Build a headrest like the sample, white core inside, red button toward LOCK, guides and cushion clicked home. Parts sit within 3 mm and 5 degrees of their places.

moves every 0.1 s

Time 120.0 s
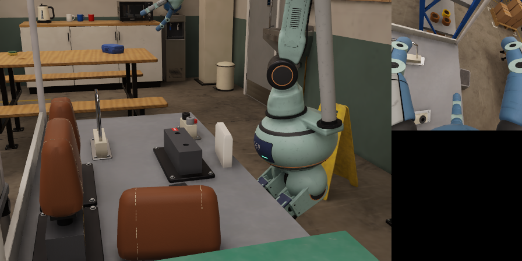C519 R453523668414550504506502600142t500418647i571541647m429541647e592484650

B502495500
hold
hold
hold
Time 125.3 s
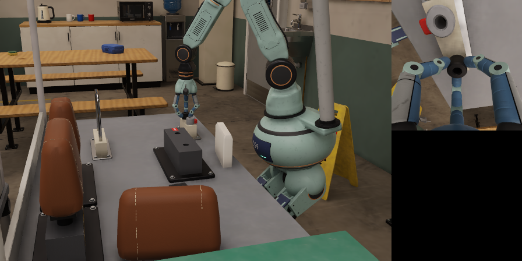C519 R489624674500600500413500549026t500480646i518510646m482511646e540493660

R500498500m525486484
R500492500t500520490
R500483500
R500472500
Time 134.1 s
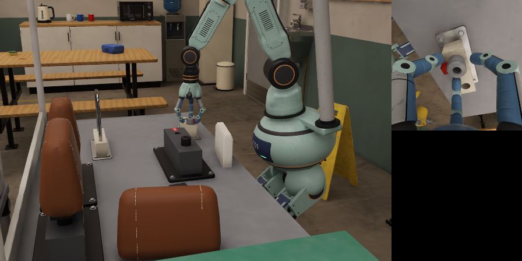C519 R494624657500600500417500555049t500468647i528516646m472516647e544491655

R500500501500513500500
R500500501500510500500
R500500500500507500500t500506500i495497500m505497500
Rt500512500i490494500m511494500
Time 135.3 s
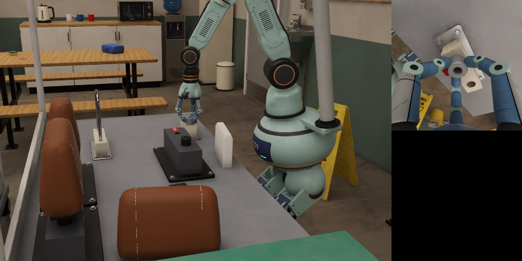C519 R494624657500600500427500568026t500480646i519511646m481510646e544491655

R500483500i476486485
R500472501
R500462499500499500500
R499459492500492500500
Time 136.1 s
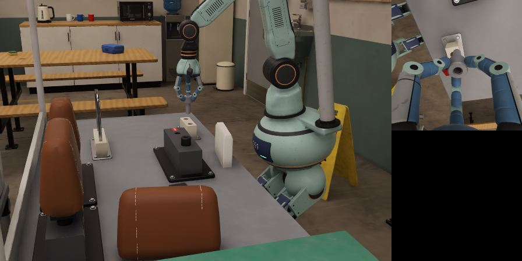C519 R492599646500600500408500539026t500480645i519511646m481510646e561486655

R493490464500470500500
R494494466500470499500
R494496466500470500500
R494497465499469500500
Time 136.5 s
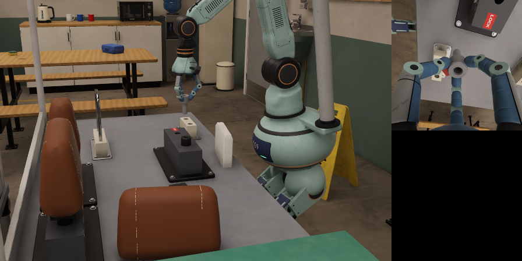C519 R490596631500600501400500494026t500480646i519511646m481510646e559486654

R493498464499469500500
R493500463500470500500
R493501461500470500500
R493504460499472500500
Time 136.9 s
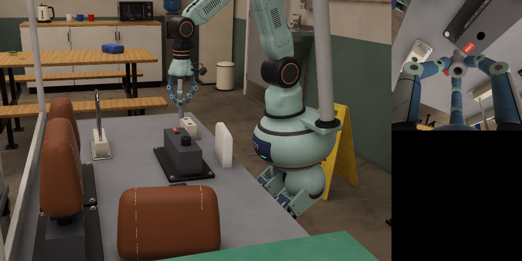C519 R487595615500600501413500450026t500480646i519511646m481510646e553489649

R493506461499476500500
R495508471500484500500
R497508481500491500500
R499505491499496500500
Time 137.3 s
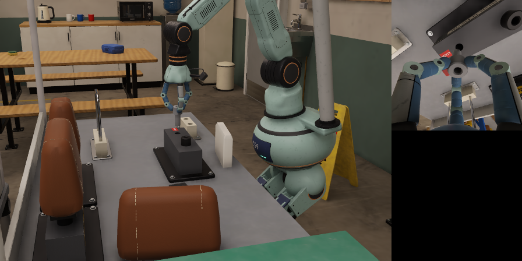C519 R485598602500600501430500429026t500480646i519511646m481510646e546492643

hold
hold
hold
R500505501499498500500
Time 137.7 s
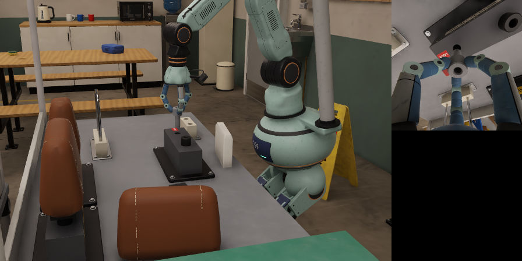C519 R485599602500600500430500428026t500480646i519511646m481510646e546492643

R501510502499496501500i475486484m526488485
R501512502499496501500
R501511501499497501500
R500509501
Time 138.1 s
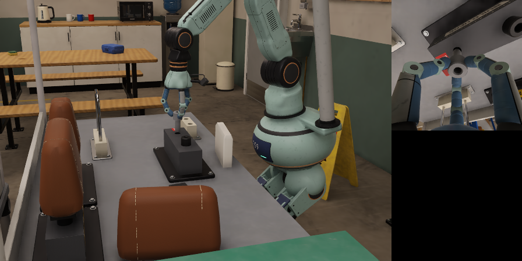C519 R485603602499600499434498425026t500480645i519511646m482511646e545493643

R500508501500499500500
R500505500
hold
hold
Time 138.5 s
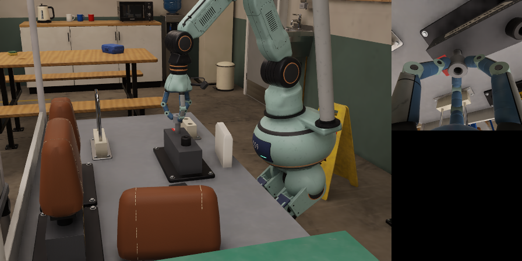C519 R485605602499600498435498424026t500480645i519511646m482511646e544493642

hold
R500508500
R500516500500501500500
R500521500
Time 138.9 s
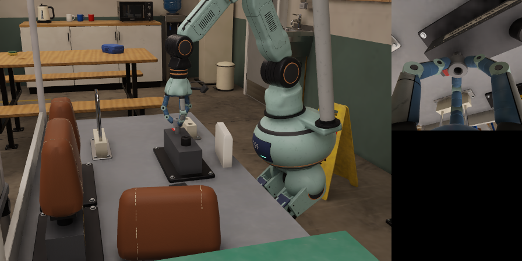C519 R485609602499600498435498424026t500480645i519511646m482511646e543494641

R500521500
R500518500
R500513500
R501511500
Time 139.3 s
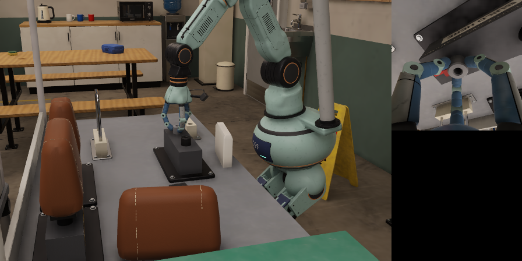C519 R485616602498600498434497425026t500481645i519511645m482511646e539496639

R501513500
R501513500i476486486m525486485
hold
hold
R501507500
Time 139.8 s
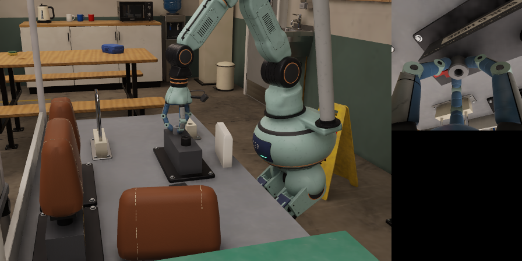C519 R485616602498600498434497425026t500481645i519512645m481510645e539496639

R501503500
R500500500
R500497500
R501497500
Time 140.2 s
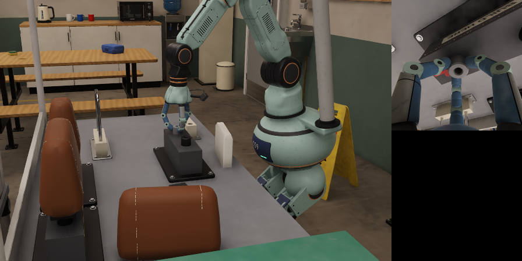C519 R485615602499600498434498425026t500481645i520512645m481510646e539496639

hold
hold
R500500500
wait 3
R501499500t500511495i484491492m516491492
R501497500t500502499i497498499m503498499
Rt500498500i501501500m499501500
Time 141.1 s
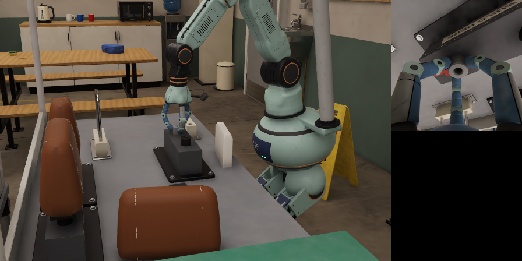C519 R485615602499600498434498425028t500480645i520512646m480511646e540496639

R501497500t500496500i503501500m497501500
Rt500492500i507503500m494504499
R500499500t500487500i511506500m489506499
Rt500489501i508504501m491506500
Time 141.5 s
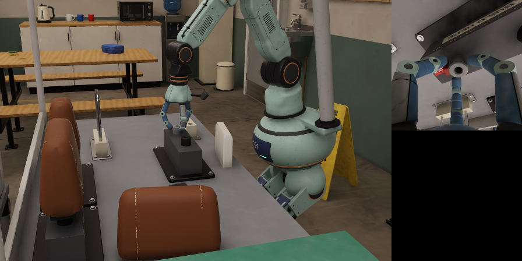C519 R485614602499600498434498425043t500471646i526515646m474515646e540496640

Rm495503501
hold
hold
R500497500
R500489500
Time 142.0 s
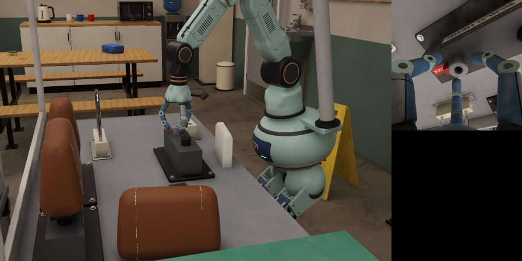C519 R485614602499600498434498425055t500465646i531518647m469518647e540496640

R500479498499502501500t500490500i508505500m492505500
R502468493498506503500t500482500i515509500m485509500
R504462483494510506500
R507468469489514510500
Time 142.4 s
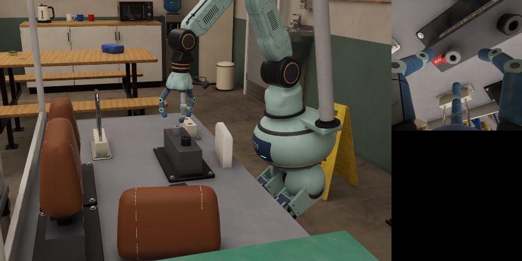C519 R485602599493600494429491430083t500450646i542525647m457525647e548491644

R509476457484518513500
R510487452480520514500
R510497450477521511500
R510504447477522505500
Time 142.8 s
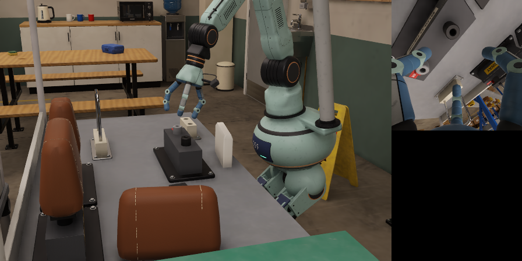C519 R488595581473593477418465455089t500447646i546526647m454526647e555488646

R510510445479523498500
R510515443481524492500
R510519442484526487500
R509523444488526484500
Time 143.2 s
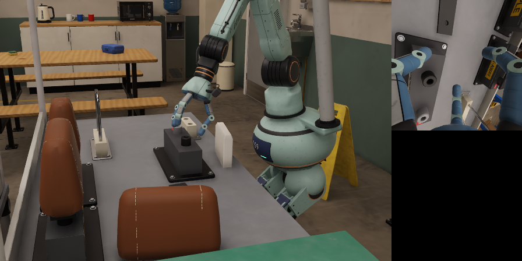C519 R492600554467586462406465504089t500447646i546526647m454526647e550493635

R508526447494525483500
R506528451501523481500
R505530457508521479500
R504534459514520479500
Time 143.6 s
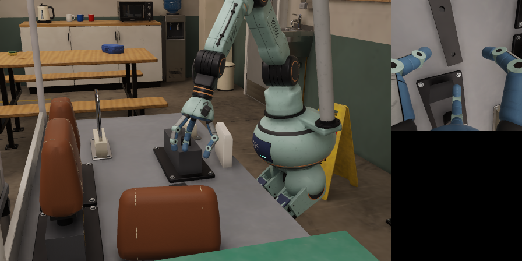C519 R496612533480594474408492538089t500447646i546526647m454526647e542507614

R504537465516518482500
R504540472515516486500
R503537480511513491500
R501530489506509495500
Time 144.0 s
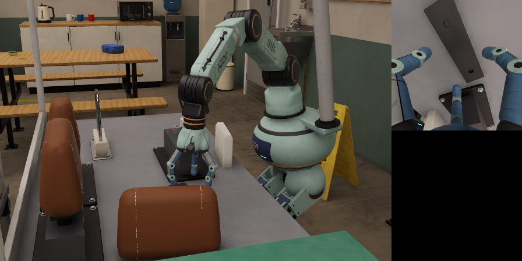C519 R498628521498600498419500559090t500447646i546526647m454526647e536532593

R500519495502505498500
R500508499
R500502500
hold
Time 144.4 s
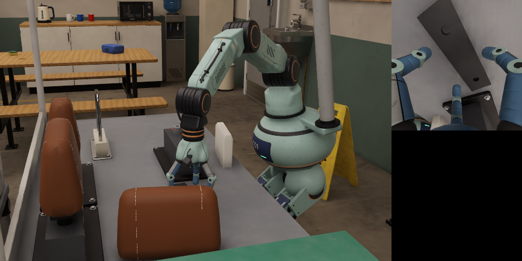C519 R498633520500600500422500562090t500447646i546526647m454526647e535538591

hold
R498503502
R497508503
R498510502
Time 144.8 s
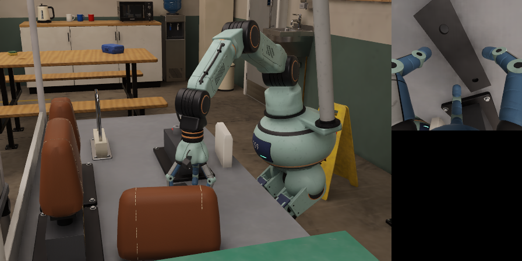C519 R498635521500600500422500562090t500447646i546526647m454526647e534538591

R499510501
R499509501
R500508501
R500504500
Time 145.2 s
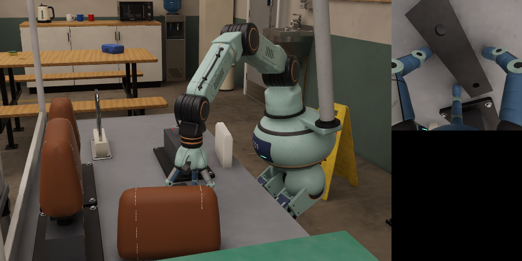C519 R497639521500600500422500562090t500447646i546526647m454526647e534540590

hold
hold
Rt500512500i490494500m510494500
hold
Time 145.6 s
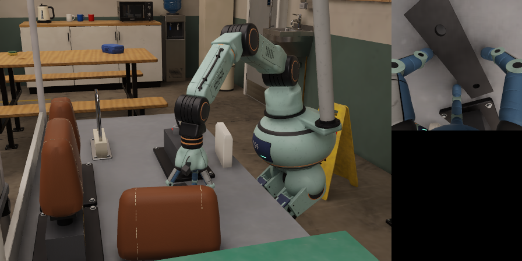C519 R497639521500600500422500562079t500454647i541524647m457525647e534540590

Rt500512500i490494500m510494500
Rt500511500i489494500m510494500
Rt500501500i497498500m503499500
Rt500504499i491494498m506497499
Rt500509497i486490495m511495497
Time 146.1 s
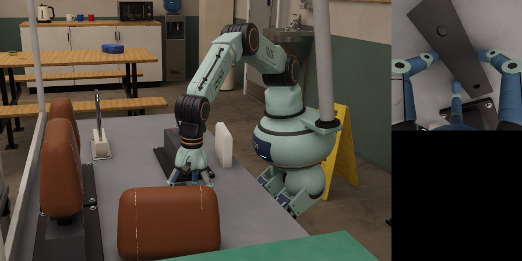C519 R497639521500600500422500562068t500459647i537522647m464520647e534540590

Rt500511497i484489495m512495497
R500496500
R500488500i486489496m510499498
R500475502
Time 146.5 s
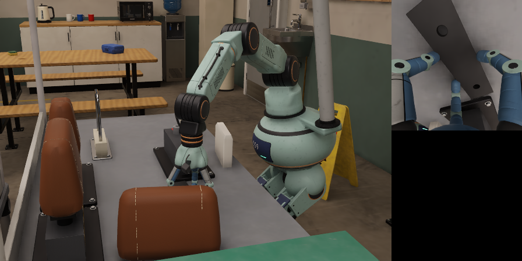C519 R497637521500600500422500562064t500461646i537522647m466517646e534539591

R499462505500501500500m510500498
R499452512
R498450521500501500500
R497452531500502500500
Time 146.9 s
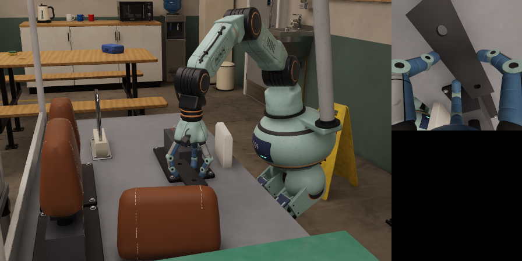C519 R497618526500600499422500563064t500461646i538522647m467518646e536526598

R496459540501503500500
R496467546t500508498i484491496m510495497
R495474551501502500500
R495481556
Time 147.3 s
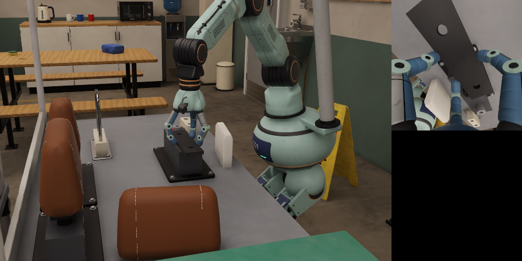C519 R495603546499600499425500566063t500462646i537522646m467516645e539509614

R495488557501502499500m510498498
R495494557501503499500
R494500557i485490496m510500498
R494505556501502500500
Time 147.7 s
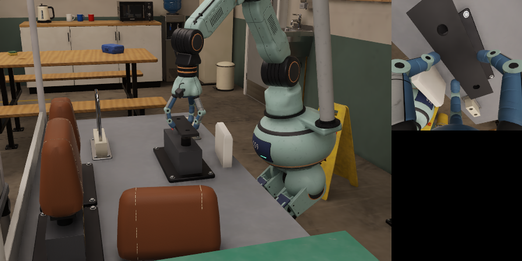C519 R493601571500600499427500568062t500462646i537522646m467516645e542498630

R496511549
R497515538501501500500
R498516523
R499512510
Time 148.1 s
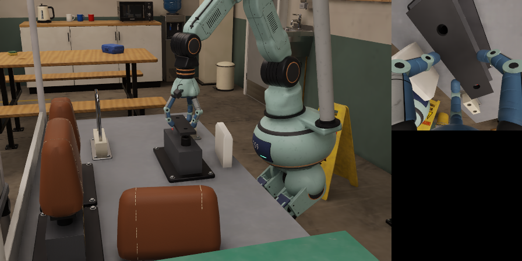C519 R491606587500600500428500569062t500462646i537522646m468516645e543495636

R500506503i486489496m510501498
hold
R500500500
hold
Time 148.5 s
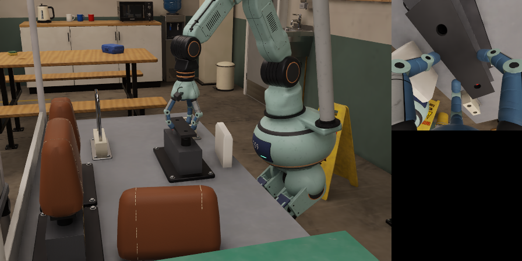C519 R491608588500600500428500569063t500462646i539521646m468517645e543496636

R500502500499500500500i484491496m508497498
R500505500
R500507500499500500500
R500507500499500500500
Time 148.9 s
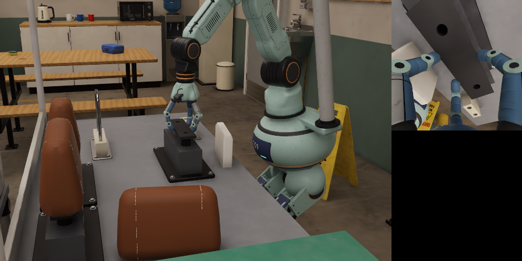C519 R491610588500600499428501569062t500462646i538522646m468516645e542496636

R500505500
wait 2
Rt500504499i493495499m505499499
R500500500t500499500i500500501m501500500
Rt500498500i502501500m498501500
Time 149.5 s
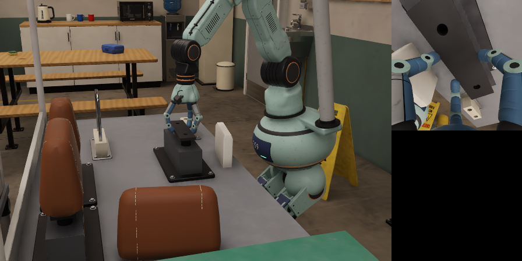C519 R491611588500600499428501569064t500461646i539523647m467515645e542496636

R500499500t500496500i503502500m496503500
R499493500t500489501i508505500m488508501
R498485500499501500500t500504501i501500500m504501502
R492479504498503502500t500511501i500499500m510497501
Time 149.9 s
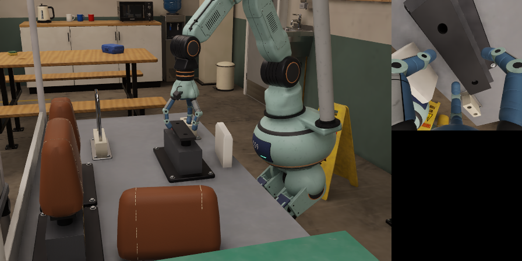C519 R491607588499600498429501570073t500458647i543525647m463520647e543495637

R484477508496506506500t500512500i500499500m511496500
R474476512492509512500t500512500i501501500m511495500
R467477515488512517500t500504499i492496500m505498499
R463478518486514520500t500504500i496498500m503498500
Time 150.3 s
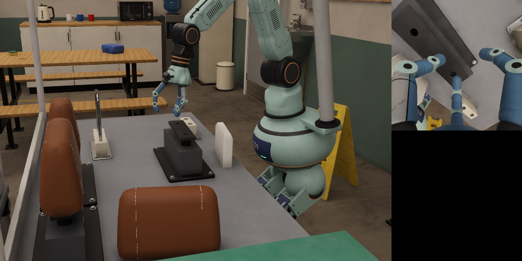C519 R478596593479597485440499580053t500471646i540523647m475515646e549491644

R462480519486515520500t500503500i490494500m503498500
R457480519487518517500i489494500
R452480520488521511500i489494500
R448481522489522505500i489494500
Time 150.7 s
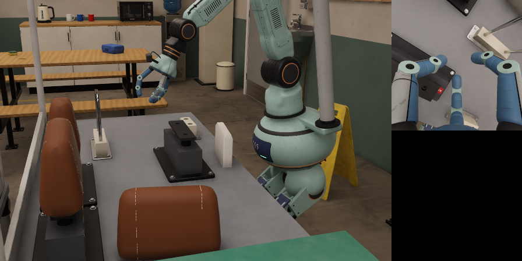C519 R458588602455586478465505593041t500474647i529517647m477513646e553489649

R446483522491522500500t500504499i497498499m505497499
R444483522494523495500t500508497i493496497m510494496
R444485522497522490500t500499500i497498500m499500500
R443487522499520485500
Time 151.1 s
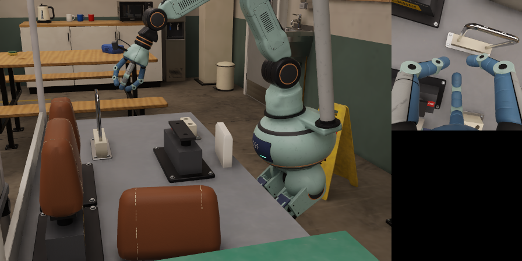C519 R434580611459590486498515599031t500477645i523513646m482510645e540494647

R445490520500518483500
R450495518501515486500
R458500515501511490500
R472505509500507496500
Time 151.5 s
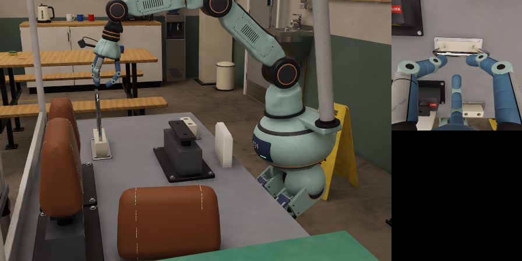C519 R415579619475597493520512597036t500474646i523513647m478512646e516513644

R484507504499504499500
R492504501
R497501500500500501500
hold
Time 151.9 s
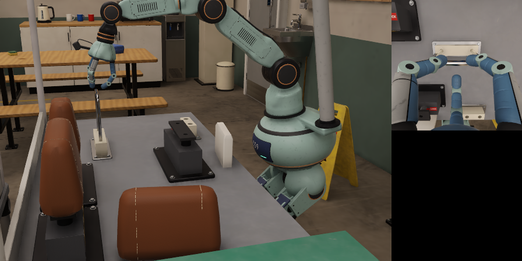C519 R412581619475597493523513597036t500474646i523513647m478512646e511518644

hold
hold
hold
R499508501t500501500i498499499m502499500
R498515502t500505499i493496498m506497498
